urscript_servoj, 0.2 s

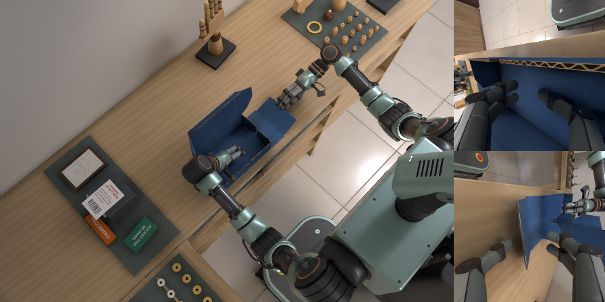R joints 20 23 76 80 -94 -84, 526 -212 48, 7 84 -54, 6 54 84, 55, tips 0 -37 145, 12 36 146, -12 36 146. L joints 21 -5 85 37 -104 -84, 514 52 28, -4 -65 -76, 9 75 -65, 29, tips 0 21 143, 12 -25 146, -12 -25 147. Torso joints 682. Base. Camera 158 432 1402, 27 -26 -93, -71 -71 -1
servoj([0.3467, 0.4083, 1.3182, 1.3882, -1.6449, -1.4715]) # right
rq_move(144) # right
set_thumb([0.000, -0.037, 0.145]) # right
set_index([0.012, 0.036, 0.146]) # right
set_middle([-0.012, 0.036, 0.146]) # right
servoj([0.3732, -0.0866, 1.4781, 0.6518, -1.8180, -1.4693]) # left
rq_move(196) # left
set_thumb([0.000, 0.021, 0.143]) # left
set_index([0.012, -0.025, 0.146]) # left
set_middle([-0.012, -0.025, 0.147]) # left
set_torso([0.682])
set_base([0.000, 0.000, 0.0000])

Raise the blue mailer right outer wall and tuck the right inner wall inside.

servoj([0.3527, 0.4015, 1.3039, 1.3757, -1.6436, -1.4792]) # right
rq_move(142) # right
set_thumb([0.000, -0.036, 0.146]) # right
set_index([0.012, 0.035, 0.146]) # right
set_middle([-0.012, 0.035, 0.146]) # right
servoj([0.3696, -0.0789, 1.4252, 0.6603, -1.7814, -1.4951]) # left
rq_move(113) # left
set_thumb([0.000, 0.063, 0.146]) # left
set_index([0.012, -0.026, 0.146]) # left
set_middle([-0.012, -0.025, 0.146]) # left
set_torso([0.681])
set_base([0.000, 0.000, 0.0001])
